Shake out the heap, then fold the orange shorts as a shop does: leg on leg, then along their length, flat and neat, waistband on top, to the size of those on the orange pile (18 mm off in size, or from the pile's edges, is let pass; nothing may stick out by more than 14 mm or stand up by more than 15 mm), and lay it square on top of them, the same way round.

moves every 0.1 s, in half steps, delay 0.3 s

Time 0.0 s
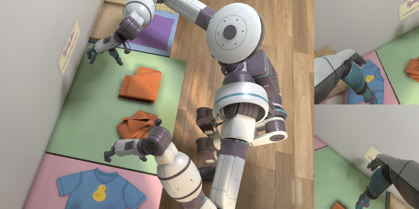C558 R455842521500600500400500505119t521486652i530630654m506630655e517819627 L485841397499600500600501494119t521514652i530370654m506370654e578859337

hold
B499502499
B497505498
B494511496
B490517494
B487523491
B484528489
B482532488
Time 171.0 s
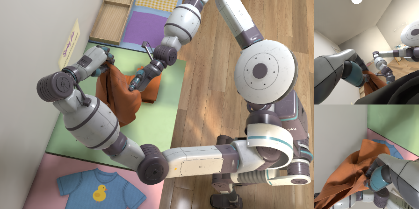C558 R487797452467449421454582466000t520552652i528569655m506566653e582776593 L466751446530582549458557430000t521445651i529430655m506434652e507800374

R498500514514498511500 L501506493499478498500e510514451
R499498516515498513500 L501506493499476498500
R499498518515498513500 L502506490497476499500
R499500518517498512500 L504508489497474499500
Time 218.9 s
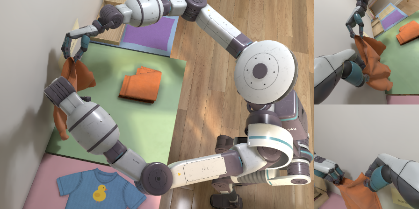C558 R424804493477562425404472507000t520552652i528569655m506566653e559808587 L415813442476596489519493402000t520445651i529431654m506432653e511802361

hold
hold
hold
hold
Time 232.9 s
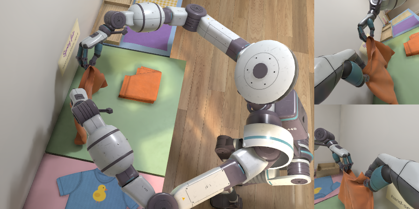C558 R437828502486575435420453462000t520552652i528569655m506566653e564834592 L430836451478597510535517408000t520445651i529431654m506432653e518821340

hold
hold
hold
hold
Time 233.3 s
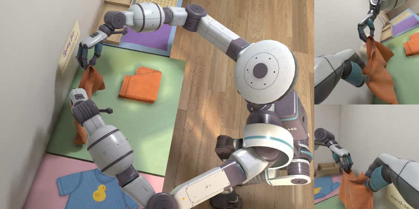C558 R437828502486575435420453462000t520552652i528569655m506566653e564834592 L430836451478597510535517408000t520445651i529431654m506432653e518821340

hold
hold
hold
hold
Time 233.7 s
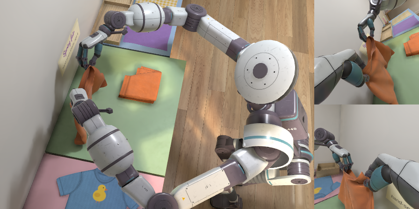C558 R437828502486575435420453462000t520552652i528569655m506566653e564834592 L430836451478597510535517408000t520445651i529431654m506432653e518821340

hold
hold
hold
hold
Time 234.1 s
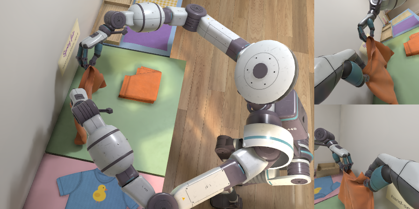C558 R437828502486575435420453462000t520552652i528569655m506566653e564834592 L430836451478597510535517408000t520445651i529431654m506432653e518821340

hold
hold
hold
R500508500503498503500
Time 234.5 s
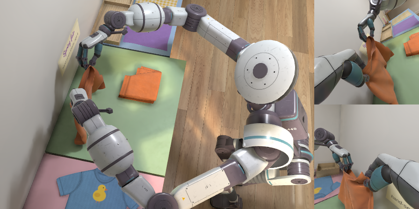C558 R437828502486575435420453462000t520552652i528569655m506566653e564834592 L430836451478597510535517408000t520445651i529431654m506432653e518821340

R501516502506496504500
R501524502506494504500
R501526502507492506500
R502528499509490505500 L502500499
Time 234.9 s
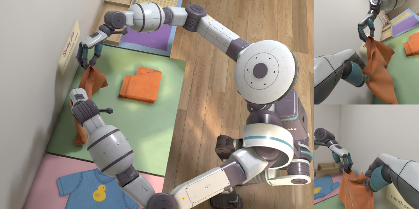C558 R437828502486575436421452462000t520552652i528569655m506566653e564834592 L430836451478597510535517408000t520445651i529431654m506432653e518821340

R503526501510490507500
R504524500510490507500 L502500499
R504526500511490506500
R505522496509492505500 L504500498
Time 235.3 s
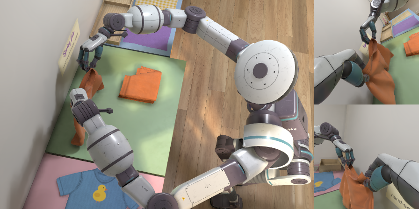C558 R437834503486578439425452455000t520552652i528569655m506566653e564837591 L430836451478597510535517408000t520445651i529431654m506432653e518821339

R504518489506496504500e497502499 L503500492
R506516480e498498501 L504504480
R505512469e497500497 L506506471
R506510460e493500494 L507508462
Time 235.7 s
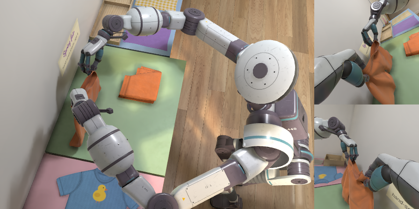C558 R438839503487582444430452447000t520552652i528569655m506566653e563839590 L430837451478597510535517408000t520445651i529431654m506432653e518821339

R507510453500498500500e489500490 L506510455
R507512453e489500490 L508512455
R508510456 L508512456
R512512464 L513514465
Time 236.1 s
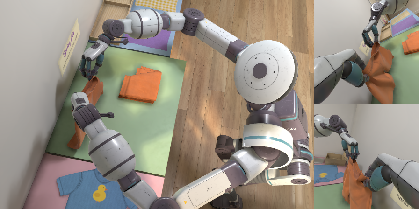C558 R439841498486582445431452446000t520552652i528569655m506566653e562839590 L431838447478597510535517408000t520445651i529431654m506432653e520822335

R513512472 L513514472502498499500
R517514479 L517514479
R520512482 L519514478504498500500
R524512485 L523514483504498500500e525506469
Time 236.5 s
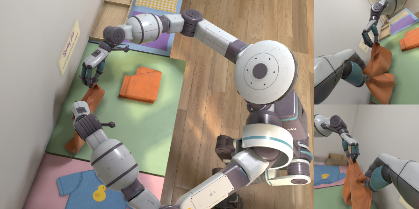C558 R441844488487582445431452446000t520552652i528569655m506566653e561839588 L433840437478597510535518408000t520445651i529431654m506432653e525824328

R526512484 L525516482504496500500e527504468
R526512486 L526514486e526504470
R526512490 L525514488504498500500
R527512492 L524514491504498500500
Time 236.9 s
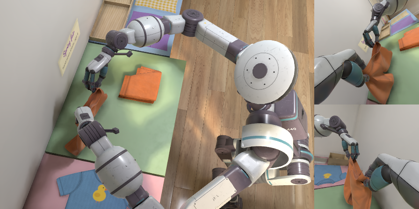C558 R444846485487582445431452446000t520552652i528569655m506566653e562840590 L436843434477597512536520409000t520445651i529431654m506432653e529826323

R526510495 L523514492
R523508494e512496512 L522512494502498499500
R518506496 L518510496503498501500
R511504499 L512506497
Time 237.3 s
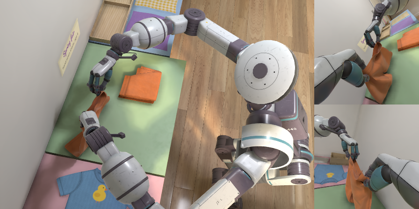C558 R450849482487582445431452446000t520552652i528569655m506566653e565841592 L442846431477596514538523410000t520445651i529431654m506432653e534828317

hold
hold
R500500500
hold
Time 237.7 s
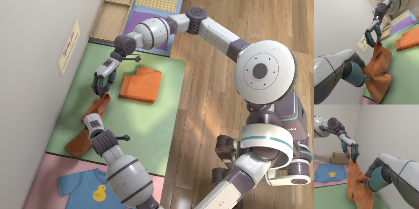C558 R454851481486582445431452446000t520552652i528569655m506566653e567840594 L445848430476596515539524411000t520445651i529431654m506432653e537829314

hold
R510506498 L508506498502498499500
R519512498 L519514498504498500500
R526518499 L527520496504496500500
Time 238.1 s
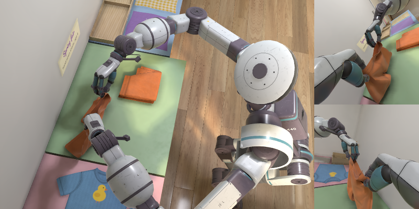C558 R454851481487582445431452446000t520552652i528569655m506566653e567840594 L446848430476596515539524411000t520445651i529431654m506432653e537829314

R529518500 L531522496506494499500
R533524500 L534524497507494501500
R535526499 L536528497507494501500e533504471
R539530498e526502519 L539532498509494500500e535504471
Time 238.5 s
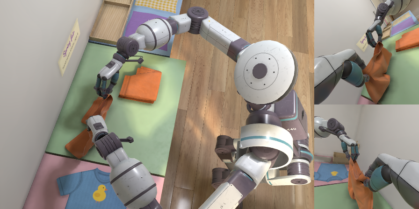C558 R457853481487582445431452446000t520552652i528569655m506566653e569841596 L449851429476596517541526413000t520445651i529431654m506432653e540830311

R541530499 L540532497509492500500
R543534498 L542536496509492500500
R542534500 L542538496509492500500
R542538500 L542540496511492499500
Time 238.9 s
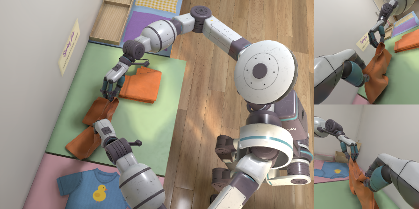C558 R465859480486582445431452446000t520552652i528569655m506566653e574842599 L457857429474594521545531416000t520445651i529431654m506432653e546831306

R542538500502498499500 L545542497511492499500
R541538499503494503500 L543542498510492502500
R541538499506494504500e524506513 L541542499510492502500
R539538499506494504500e524502513 L539540499510492502500
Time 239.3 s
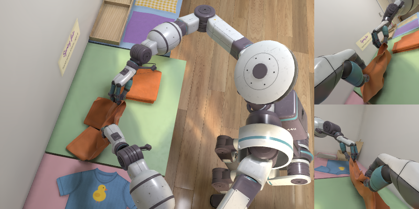C558 R474866480486582445431452446000t520552652i528569655m506566653e581844603 L465865428473593526550537422000t520445651i529431654m506432653e554834300

R536536501506492504500 L538540500508492503500
R534538502508492503500 L536538501508494503500
R532536503508494503500 L531538501508494503500
R529530502505494502500 L529532500508494503500
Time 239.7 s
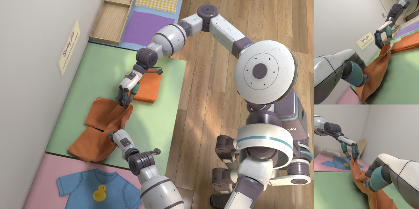C558 R482874480486584447434452441000t520552652i528569655m506566653e586846606 L474873428470590530554543427000t520445651i529431654m506432653e562836295

R525528502505494502500 L528530503507494501500
R521526502503496503500 L523526503505496502500
R519522502503496503500 L519524502505496502500
R512512501
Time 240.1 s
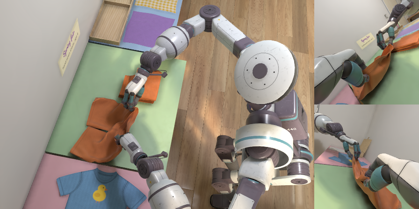C558 R488881481487586450438454437000t520552652i528569655m506566653e589848607 L480880429466588534556548432000t520445651i529431654m506432653e567838293

L504506500
hold
L500500500
hold
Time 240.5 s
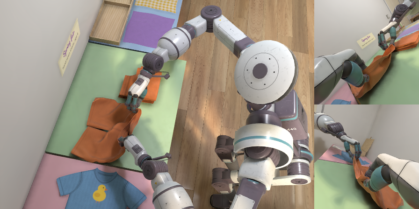C558 R491885481486586452440454434000t520552652i528569655m506566653e592850608 L483884429465587536557550435000t520445650i529431654m506432653e570841292

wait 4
R503506501 L504504500503498501500
R507510501503500501500 L508510498
R511514499503502503500 L512516497503498503500
R514512498 L514516496503496503500
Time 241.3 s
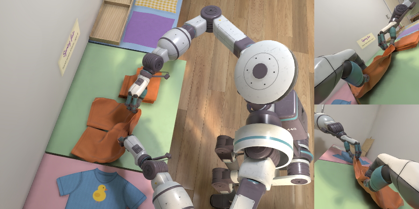C558 R491885481486587452440454434000t520552652i528569655m506566653e592850608 L483884429465587535557550434000t520445650i529431654m506432653e570841292

R516516497501500502500e506494504 L516520497505496502500
R516516497503500503500e507494506 L518520496505496502500
R517518499e509496505 L521522497506496504500
R521518497503502503500 L522518496506496504500
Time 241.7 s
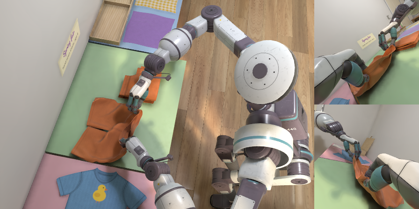C558 R493887481485587453440454434000t520552652i528569655m506566653e593850608 L485886429463585537557552436000t520445650i529431654m506432653e572842291

R521516497503502503500 L524520495506496504500
R522516496503500503500 L524518495506496504500
R522516496503500503500 L525518497506494504500
R522516496 L524516495505494502500
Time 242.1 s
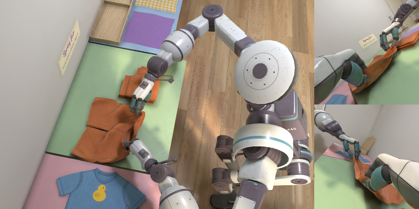C558 R496891481483588455441454434000t520552652i528569655m506566653e595849609 L489890428460583539558556440000t520445650i529431654m506432653e576844289

R521514497 L524516495503494503500e513498494
R521512497 L522512496
R519512498 L522510499501496502500
R518510496 L521510497503496501500
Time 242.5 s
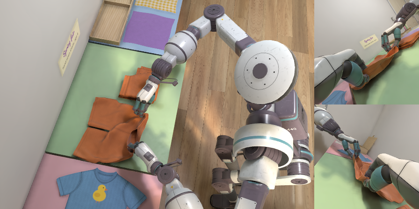C558 R501894480481588457441455433000t520552652i528569655m506566653e597850610 L494894427457581541559559444000t520445650i529431654m506432653e580846288

R516508497 L521508497503496501500
R514506496 L516506497
L508504498501498502500
hold
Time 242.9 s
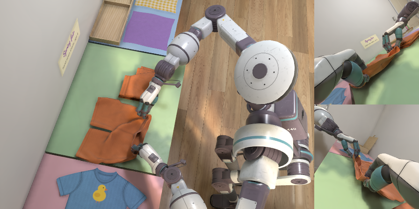C558 R504896480481588457441455433000t520552652i528569655m506566653e600852611 L498896427455580540559560447000t520445650i529431654m506432653e582845287

hold
hold
hold
L501500497499502498500t505479491i500520492
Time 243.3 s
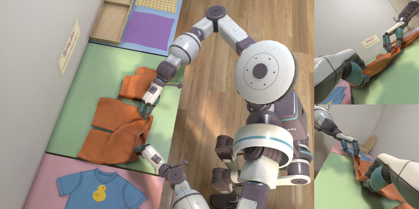C558 R506897479481588457441455433000t520552652i528569655m506566653e600852611 L501897426453579541559562448000t520445650i529431654m506432653e583845287

L503500497t504487495i501514495m500504498
L502498495499504498500t503502500i501503498m500499500
L502498495499504498500t502509503i500499500m500498501
L502498495497504499500t501513503i499495500m500494501
R501500502 L504498494497504499500i500496500m500496501
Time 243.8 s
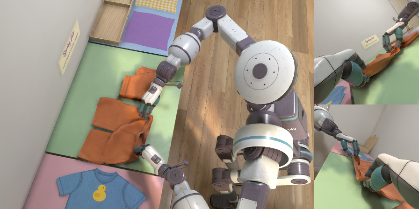C558 R506897479481588457441455433000t520552652i528569655m506566653e600852611 L501897426455579541559561448000t520445651i529431655m506432654e583844287

L502498495499504498500t500508500i500495500m500495500
L502498495499504498500t500501500i500499500m500499500
L503498497499504498500t500502500i500497500m500497500
L502498495499506498500t500501500i500498500
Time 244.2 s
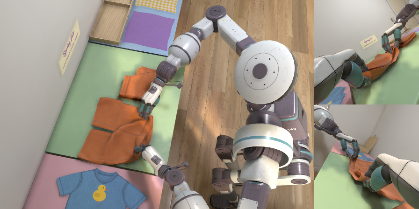C558 R506897479481588457441455433000t520552652i528569655m506566653e600852611 L502897425456580541558560445010t521457654i530427654m506427654e584842286

L505496491497510497500t500504500i500495500m500495500
L507494486494514496500t500501500i500499500m500499500
L508490483493516494500t500504500i500497500m500497500
L508490483495518494500t500501500i500499500m500499500
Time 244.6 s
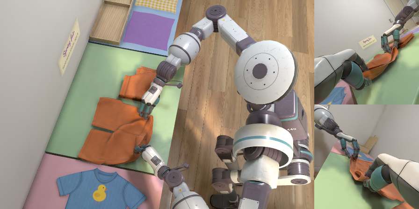C558 R506897479481588457441455433000t520552652i528569655m506566653e601852611 L502896424459581542557559443016t521460653i530424654m506424654e585840285

Rt504517493i501484494m500496499 L508492483495516494500t500505500i500495500m500495500
Rt502504499i502494498m500501501 L509494485496516495500t500505500i500495500m500495500
R501498502t501494502i501501500m500504502 L507492490497512497500m500495500
Rt501493502i500502500 Li500498500m500497500
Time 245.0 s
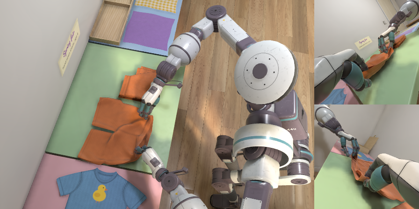C558 R506897479481588457441455433000t520552652i528569655m506566653e601852611 L504895421466584542553554435022t521463653i530421654m506421655e587834284

Rt501493502m500504501 L502498499i500499500m500498500
Rt500496500m500501500
Rt500499500
hold
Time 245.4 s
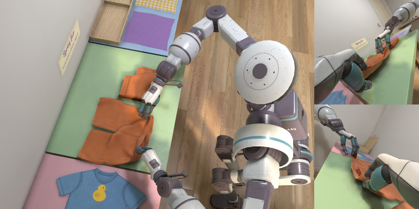C558 R506897479481588457441455433002t521548653i530570655m506570654e601852611 L505893419470585543548552430032t521468653i530415655m506415655e589830283

Rt500501500
Lm501501500
Re500498500 Li500501500e504508500
Lm500501500
hold
R502502499
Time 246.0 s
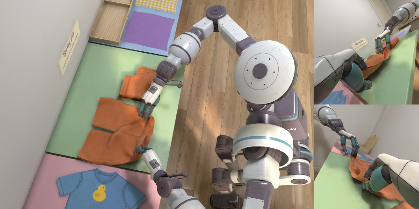C558 R506897479481588457441455433006t521545654i529571655m506571655e601852611 L505894419471585543548552430033t521468653i530415655m506414655e589830283

hold
Le503508501
hold
hold
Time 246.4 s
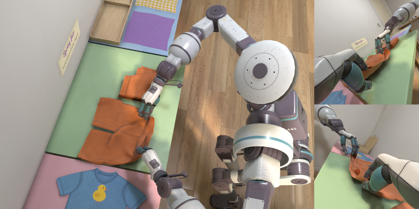C558 R506897479481588457441455433005t521545654i529571655m506571655e601852611 L505894419471586543548552429033t521468653i530415655m506415655e589831283

L499498498e504508500
Le504508500
hold
Le503508501
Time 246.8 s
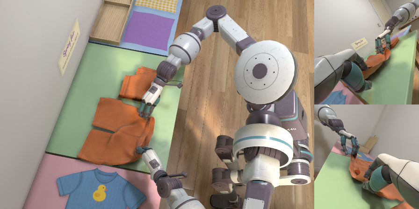C558 R507897479481588457441455433005t521545654i529571655m506571655e601852611 L505894419471586543548552429033t521468653i530415655m506415655e590832283

Lm500501500
Le506514499
hold
Le508516498
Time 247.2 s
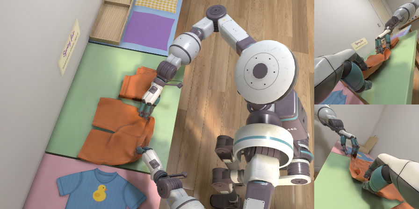C558 R507897479481588457441455433005t521545654i529571655m506571655e601852611 L505893419471585543548552429033t521468653i530415655m506415655e591834283

Le508518498
Le509524500
Lm500499500e507520501
Le509522500
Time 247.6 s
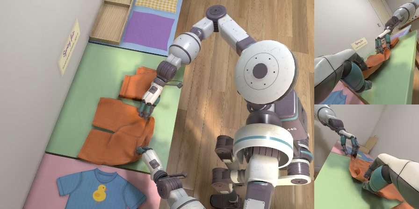C558 R507897479481588457441455433005t521545654i529571655m506571655e601852611 L505894419471586543548552429032t521468653i530415655m506416655e592836283

Le513526499
Le513532500
L500500500m499500499e514534502
Le513538505
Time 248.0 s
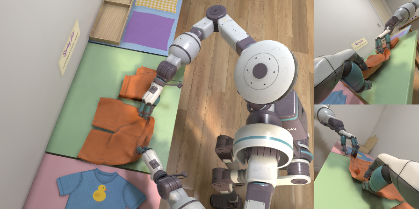C558 R507897479481588457441455433005t521545654i529571655m506571655e601852611 L505893419471585543548552429033t521468653i530415655m506415655e593840283

Le515540504
Le518546505
Le520550506
Lm501500501e520556510
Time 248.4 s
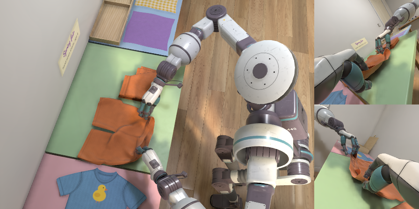C558 R507897479481588457441455433005t521545654i529571655m506571655e601852611 L505893419471585543548552429033t521468653i530415655m505415654e596847284

Le521560512
L502500499t500501500i500499500m501499501e519560518
Rt500498500i500502500m500502500 L504498494499506498500m500499500e509516505
R501498502t500500499i501500500m500501500 L506492489497514497500e490460489
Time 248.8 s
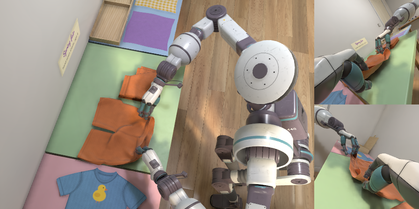C558 R507897479481588457441455433005t521545654i529571655m506571655e601852611 L505894419470585543548552430033t521468653i530415655m505415654e599857285

R502498504t500497500i500503500m500504500 L504484485494518496500t500501500
R502500504t500499500i500501500m500501500 L500480487494520496500
R502498504t500496500i500504500m500503500 L499474487495522498500t501501500i500499500m500499500
Rt500499500i500501500m501500500 L497474488495524498500i500499500
